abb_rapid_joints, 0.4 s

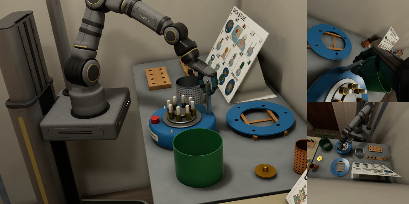R joints -64 26 -80 113 23 29 10, 505 -73 148, 0 1 -100, 84 -55 -1, 10, tips 13 28 104, 21 51 105, 5 50 105. Torso joints 487. Base. Camera 541 -1245 734, -17 87 -46, 99 13 -10
MoveAbsJ [-64.1,26.2,-79.9,113.0,22.6,28.9,10.2], vmax, fine, tool0;
g_MoveTo 9.9;
Set_thumb [12.9,27.9,103.7];
Set_index [20.6,51.2,104.9];
Set_middle [4.9,49.7,104.7];
Set_torso [487.3];
Set_base [0.0,0.0,0.0];

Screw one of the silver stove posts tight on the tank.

MoveAbsJ [-56.0,60.7,-86.7,89.4,27.4,69.7,65.7], vmax, fine, tool0;
g_MoveTo 0.0;
Set_thumb [14.3,42.7,98.2];
Set_index [18.6,42.6,102.2];
Set_middle [4.7,42.4,101.6];
Set_base [-0.1,0.1,0.0];
